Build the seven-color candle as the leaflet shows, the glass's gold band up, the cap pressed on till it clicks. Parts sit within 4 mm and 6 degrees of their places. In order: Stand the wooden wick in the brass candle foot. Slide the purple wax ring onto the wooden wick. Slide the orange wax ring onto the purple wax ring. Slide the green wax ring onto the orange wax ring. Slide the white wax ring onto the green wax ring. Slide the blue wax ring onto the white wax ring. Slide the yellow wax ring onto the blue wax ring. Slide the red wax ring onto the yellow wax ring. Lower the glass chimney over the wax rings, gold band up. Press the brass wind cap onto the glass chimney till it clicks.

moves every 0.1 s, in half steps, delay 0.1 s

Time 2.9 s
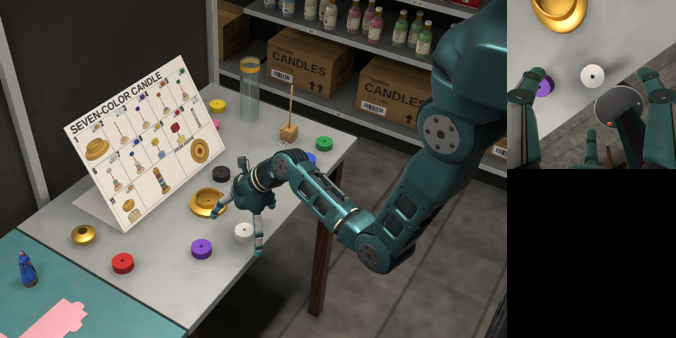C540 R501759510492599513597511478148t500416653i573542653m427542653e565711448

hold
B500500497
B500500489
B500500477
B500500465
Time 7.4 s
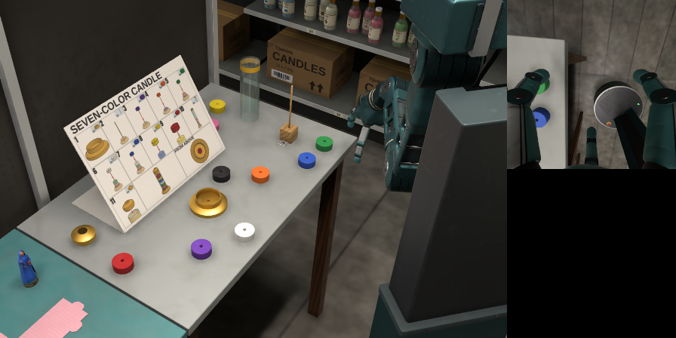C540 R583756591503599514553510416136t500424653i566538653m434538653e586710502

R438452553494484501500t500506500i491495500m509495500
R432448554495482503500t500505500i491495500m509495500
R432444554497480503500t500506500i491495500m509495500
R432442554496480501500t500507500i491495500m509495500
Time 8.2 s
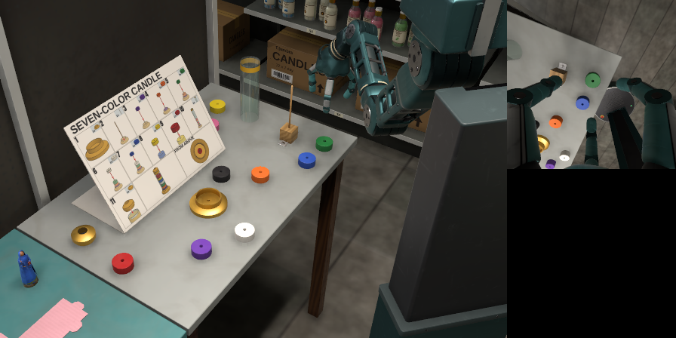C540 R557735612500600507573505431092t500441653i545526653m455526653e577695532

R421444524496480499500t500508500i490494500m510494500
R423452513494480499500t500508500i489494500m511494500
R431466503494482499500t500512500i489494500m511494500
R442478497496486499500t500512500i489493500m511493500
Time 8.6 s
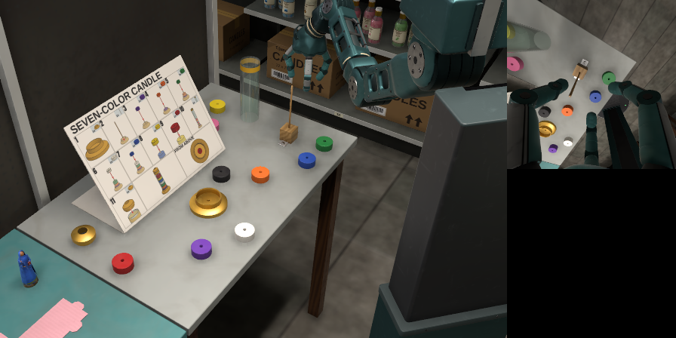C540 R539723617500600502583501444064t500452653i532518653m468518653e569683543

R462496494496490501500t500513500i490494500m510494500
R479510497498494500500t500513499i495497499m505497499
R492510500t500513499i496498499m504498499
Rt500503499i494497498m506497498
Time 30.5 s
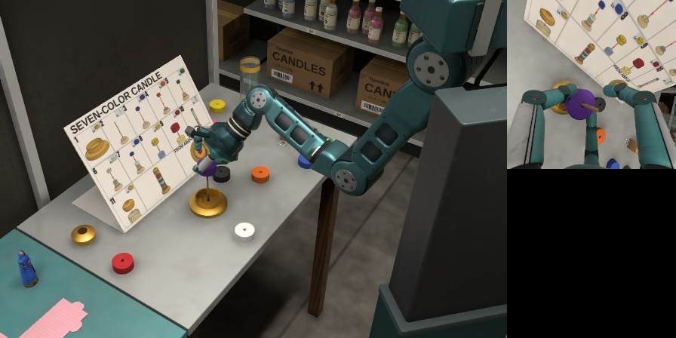C540 R473740546452578541544481588051t500466653i526515652m469518653e559707498

R502548500t500502499m503499499
R500546500i502501500m503499499
R500546500m503499499
R500546500t500506499i498499500m507497499
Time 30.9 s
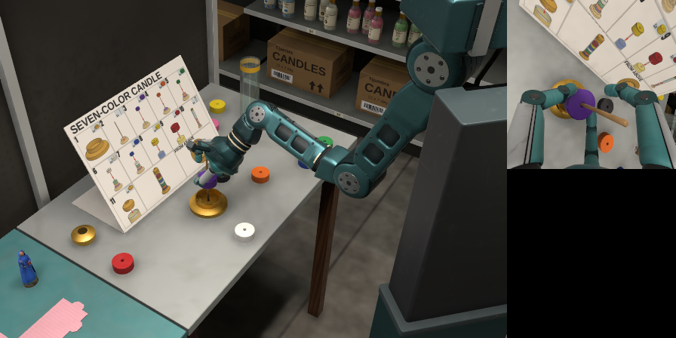C540 R473750546452578541544480588052t500465653i528516652m469518653e560708497

R500546498t500509498i493496498m511494497
R500540500t500511497i490494497m514493496
R500532500t500507498i495497498m510495497
R500516500t500502500i502501501m503498500
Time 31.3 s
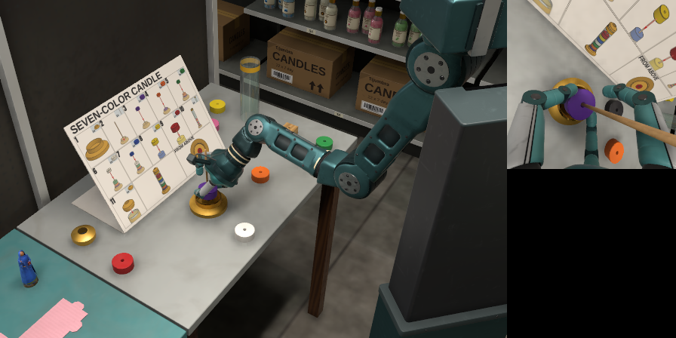C540 R473758546452578541544480588049t500466653i525514651m469518653e560708497

R500504500t500499500i507504502m499500500
Rt500498500i507504502m498501500
Rt500498500i506503501m498501500
Rt500498500i505503501m497501500
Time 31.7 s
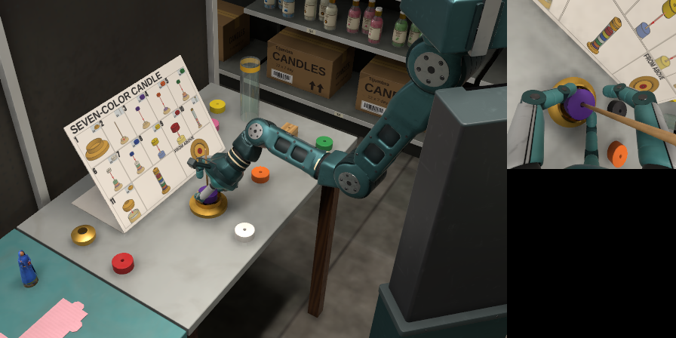C540 R473761546452578541544480588051t500465653i525514651m468518653e560708497

Rt500496500i506503501m495503500
Ri505503501
Ri504502500m495503500
Rm495503500
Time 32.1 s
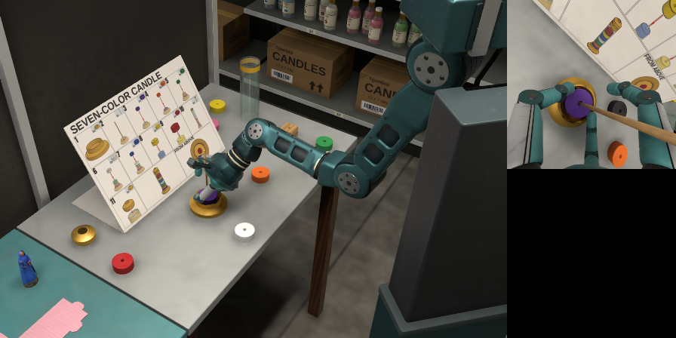C540 R473761546452578541544480588060t500460653i532519652m467519652e560708497

Rm495503500
hold
Rm495503501
Rm495503501
Ri501500500m494503501
R502500500t500498499i503502500m492505501
R502484500t500496499i504502500m490506501
R500464500m489506501
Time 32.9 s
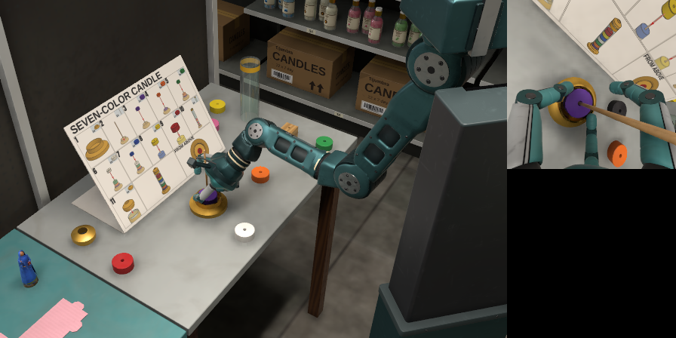C540 R473761546452578541544480588067t500459652i536521652m463521652e560708497

R498436502t500498500m496502500
R498416500m504498500
R500402500m506497500
R500396500
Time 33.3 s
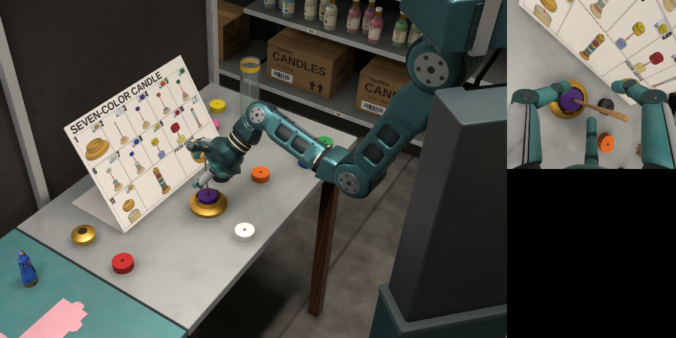C540 R473747546452578541544481588075t500456652i538522652m458524653e560708497

R498394502
R498398502
R498408502
R501424504
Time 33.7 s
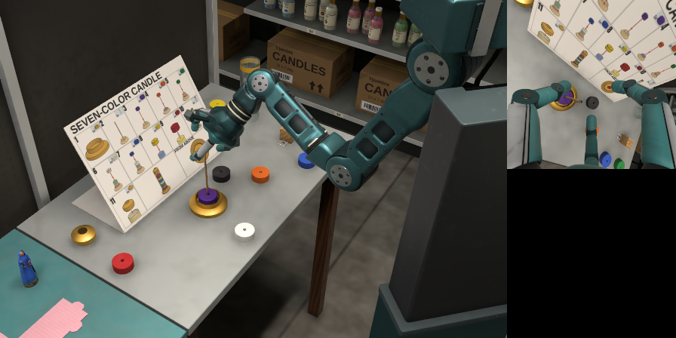C540 R473725546452578541544481588072t500456652i538522652m461523653e556706501

R511448514500502500500
R525468527500504500500
R543496546500506500500
R557520561500508502500
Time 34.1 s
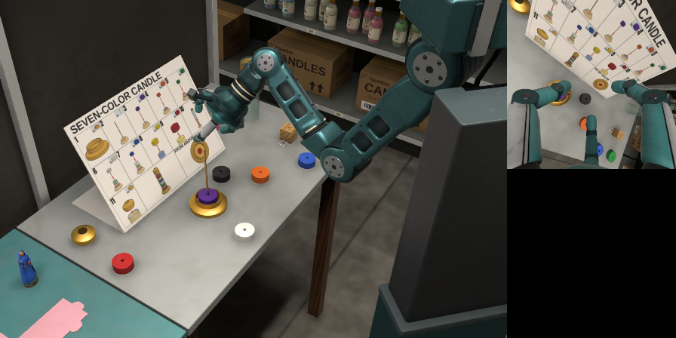C540 R477715550453578542545481587072t500456652i538522652m461523653e553703505

R564546563500510500500
R562562556500510500500
R558574546502510500500
R552582539502510500500
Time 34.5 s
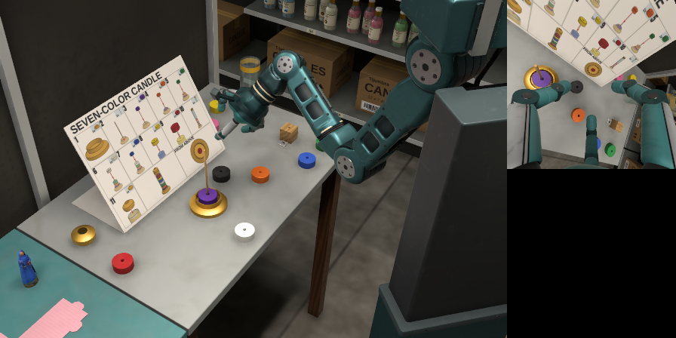C540 R490725563455577545551481584072t500456652i538522652m461523653e561706506

R549586534502510500500
R548588532502510500500
R547588528504510499500
R545584525504510499500
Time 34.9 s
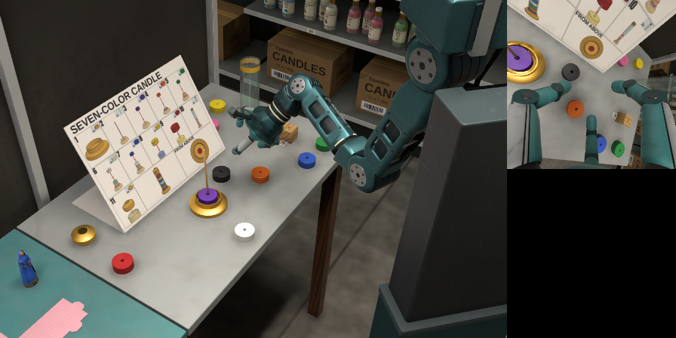C540 R500744570459577549557480580072t500456652i538522652m461523653e568709502

R537574518502508500500
R528562514502506500500
R518548508502504500500
R509532504
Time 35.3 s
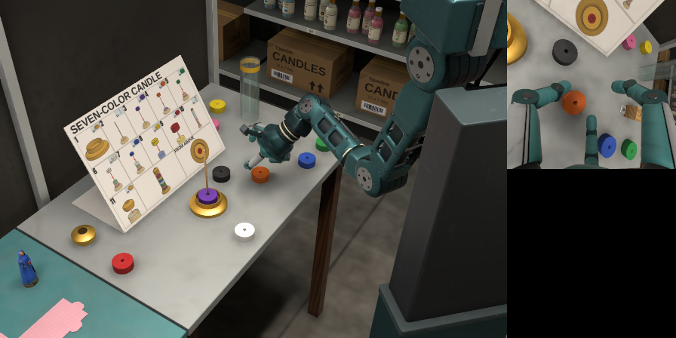C540 R507759574462576552561478577072t500456652i538522652m461523653e572710500

R502516502
hold
hold
hold
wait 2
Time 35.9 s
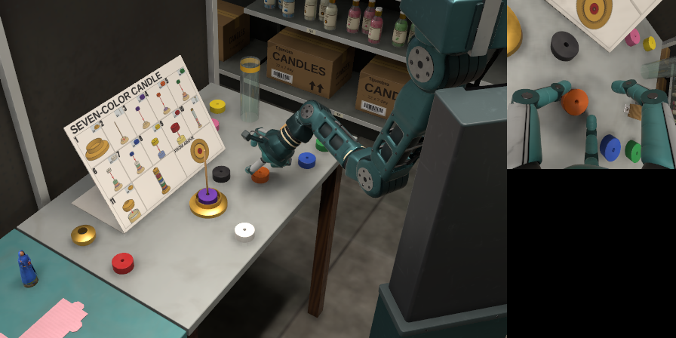C540 R508762575462576553561478576072t500456652i538522652m461523653e572710500

hold
R500516500t500502500i498499500m503498499
R500530500t500506499i492496499m508495498
R500534498t500502500i497498500m503498500
R500526498t500501501
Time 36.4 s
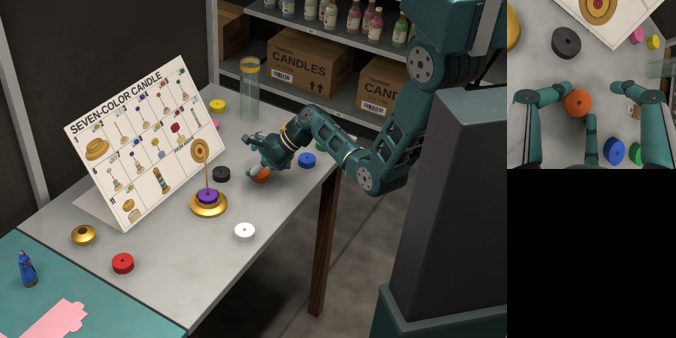C540 R508766575462576553561478576064t500459652i534520652m466520651e572710500

R500516500t500504501i497498501m503498501
R500508500
Rt500506500
R500502500t500504499i496498499m504498499
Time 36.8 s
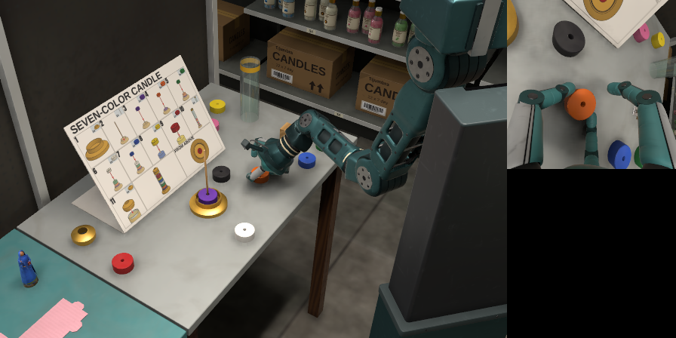C540 R508769574462576553561478576058t500462653i532518652m468519652e572710500

R500502500t500513496i485491494m516491494
R500502500t500521492i475486488m526485488
R500502500i479488490m525486489
Rt500518495i491495497m522488492
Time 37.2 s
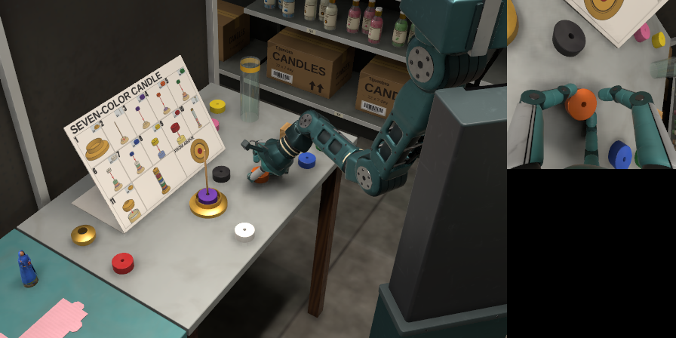C540 R508769574462576553561478576039t500466652i513508645m470517651e572710500

Rt500513497i505503504m516491495
Rt500509498i511506507m512493497
Rt500507498i512507506m509495498
R500500500t500505499i510506504m507496499
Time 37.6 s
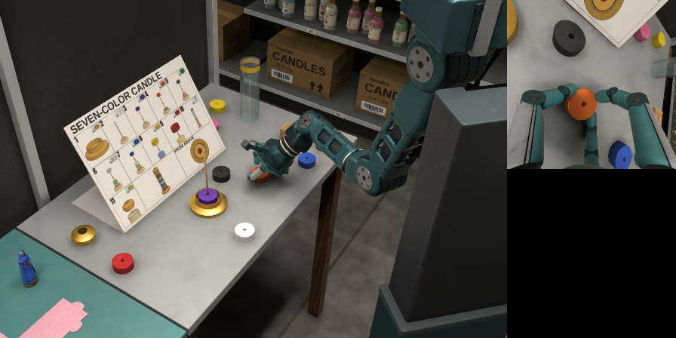C540 R508769574462576553561478576041t500466652i515509648m470517652e572710500

R500494500t500504499i508504502m505497499
R500484500t500503499i506503501m504498499
R500466500t500503499i505503501m504498499
R500450500t500502499m503499499
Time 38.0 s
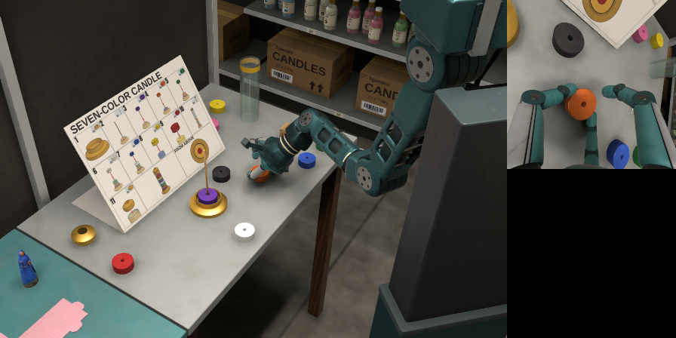C540 R508767574462576553561478576050t500465652i525514651m469518653e572710500

R500440500t500504499i500500501m506497498
R500440500t500507498i495497499m510495497
R498450502t500511497i491495497m514492496
R498464502m513493496
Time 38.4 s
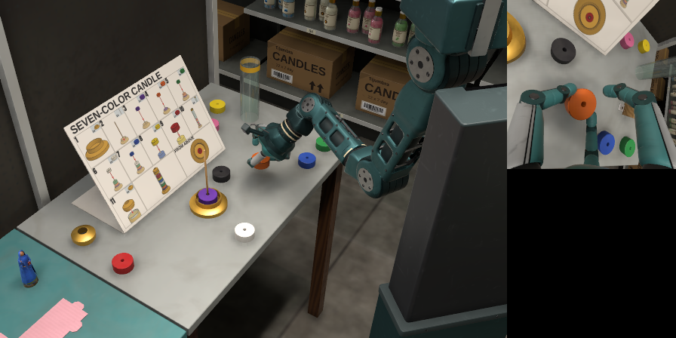C540 R508755574462576552561478576049t500465652i524514651m470518652e572710499

R500480500t500509498i497498499m511494497
R500492500t500506499i503502501m508496498
Rt500505499i505503502m506497499
Rt500504499i506504502m505498499
